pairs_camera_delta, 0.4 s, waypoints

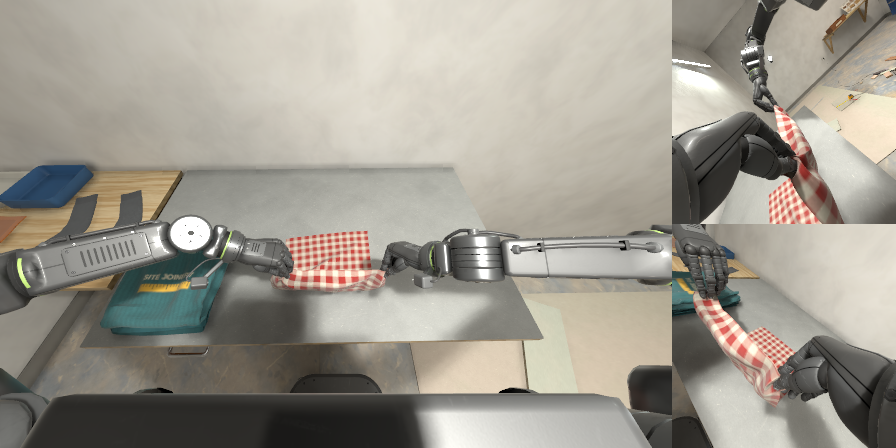R 115 112 509, -29 71 64, -40 -69 60, 0, tips 13 39 105, 18 44 106, 2 40 105, -10 38 102, -23 40 92. L -115 113 510, 34 57 74, -94 19 28, 0, tips 13 -31 105, 18 -42 105, 5 -41 106, -11 -38 102, -23 -40 91. Base. Head 0 52. Camera 1530, 0 -62 -79

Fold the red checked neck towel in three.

R: position x=+0 y=-37 z=-38 rotation rx=+0.8 ry=-3.5 rz=-0.2 thumb thumb_x=+5 thumb_y=+35 thumb_z=-20 index index_x=-3 index_y=-23 index_z=-11 middle middle_x=+3 middle_y=-10 middle_z=-6 ring ring_x=+0 ring_y=+1 ring_z=+0 little little_x=+0 little_y=+0 little_z=+0 | L: position x=-1 y=-37 z=-39 rotation rx=-0.1 ry=+0.1 rz=+0.0 thumb thumb_x=+5 thumb_y=-36 thumb_z=-21 index index_x=-2 index_y=+21 index_z=-11 middle middle_x=+0 middle_y=+11 middle_z=-6 ring ring_x=+0 ring_y=-1 ring_z=+0 little little_x=+0 little_y=+0 little_z=+0 | base forward=+0 left=+0 turn_left=+0.0
